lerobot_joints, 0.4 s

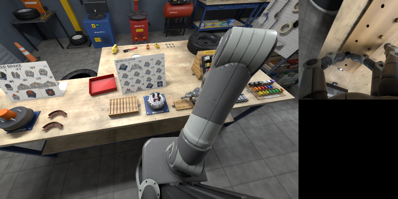R joints 22 26 -11 119 -3 41 -86, 458 -243 30, 0 0 -100, 79 61 0, 13, tips 0 -20 158, 30 106 170, 0 16 160, -30 106 170. Torso joints 747. Camera 13 153 745, 58 -2 -82, -4 -100 0
{"j1.pos": 21.8, "j2.pos": 26.2, "j3.pos": -11.0, "j4.pos": 118.7, "j5.pos": -2.5, "j6.pos": 41.3, "j7.pos": -86.5, "grip.pos": 9, "thumb_x.pos": 0.0, "thumb_y.pos": -20.2, "thumb_z.pos": 158.0, "index_x.pos": 30.3, "index_y.pos": 106.2, "index_z.pos": 170.5, "middle_x.pos": 0.0, "middle_y.pos": 16.2, "middle_z.pos": 159.9, "ring_x.pos": -30.3, "ring_y.pos": 106.4, "ring_z.pos": 170.5, "t1.pos": 746.6}

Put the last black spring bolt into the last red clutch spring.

{"j1.pos": 18.2, "j2.pos": 19.1, "j3.pos": -11.2, "j4.pos": 120.1, "j5.pos": -6.4, "j6.pos": 47.8, "j7.pos": -84.5, "grip.pos": 0, "thumb_x.pos": 0.0, "thumb_y.pos": -17.0, "thumb_z.pos": 156.6, "index_x.pos": 30.3, "index_y.pos": 101.4, "index_z.pos": 173.5, "middle_x.pos": 0.0, "middle_y.pos": 11.7, "middle_z.pos": 157.8, "ring_x.pos": -30.3, "ring_y.pos": 101.0, "ring_z.pos": 173.4, "t1.pos": 746.7}
